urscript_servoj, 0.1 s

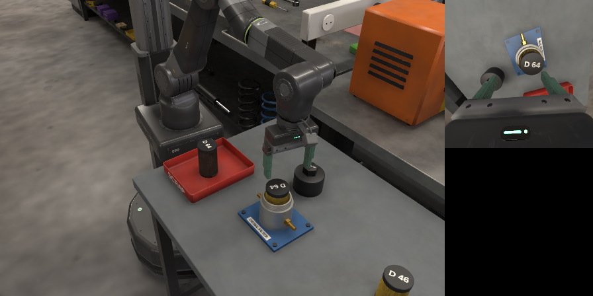R joints -11 42 58 0 80 -162, 660 49 981, 0 0 -100, -12 -99 0, 96. Torso joints 382. Base. Camera 1216 -396 1592, -71 35 -62, 46 89 -2
servoj([-0.1899, 0.7309, 1.0112, 0.0006, 1.3947, -2.8305])
rq_move(33)
set_torso([0.382])
set_base([0.000, 0.000, 0.0000])

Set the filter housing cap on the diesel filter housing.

servoj([-0.2708, 0.6995, 1.0643, 0.0008, 1.3741, -2.8282])
rq_move(20)
set_base([0.000, 0.000, -0.0002])
